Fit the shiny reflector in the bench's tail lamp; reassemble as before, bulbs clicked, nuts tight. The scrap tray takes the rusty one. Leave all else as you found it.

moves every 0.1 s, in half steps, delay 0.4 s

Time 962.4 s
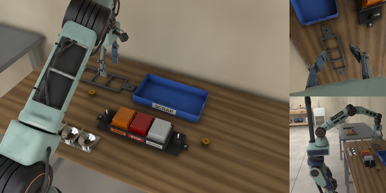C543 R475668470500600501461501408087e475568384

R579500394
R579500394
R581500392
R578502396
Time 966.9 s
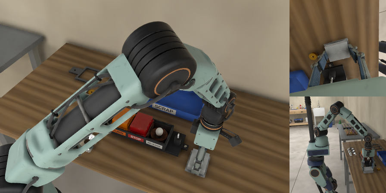C543 R553691382500600500461500408073e507562337

R500450500
R498420501
R492398506
R471408521
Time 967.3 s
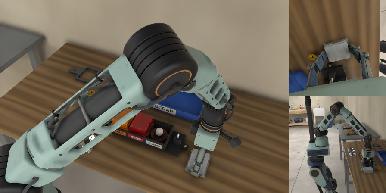C543 R553692382500600500461500408087e507562337

R440440541498500499500
R414474560
R400492571
R395498574
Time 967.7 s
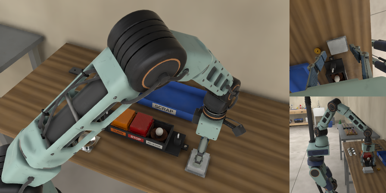C543 R552677382500600501461501408087e501555334

R393500575e470492531
R393502573
R396504572
R414522560
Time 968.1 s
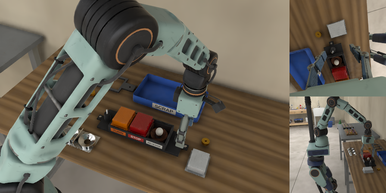C543 R533669396501600500460500408087e488547340

R440554541
R469568520
R488558507501500502500
R496536501
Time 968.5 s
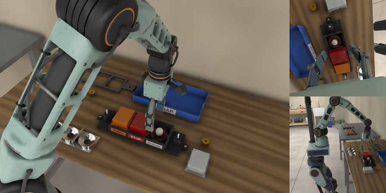C543 R513669410501600500460500408087e483546346

hold
R502502501
hold
R500500500
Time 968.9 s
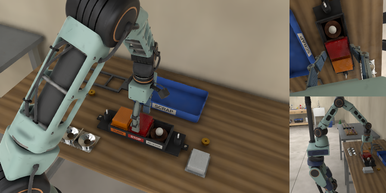C543 R504682416500600500460500408087e486552355

R500500500
R502500499
R505500497500500500475
hold
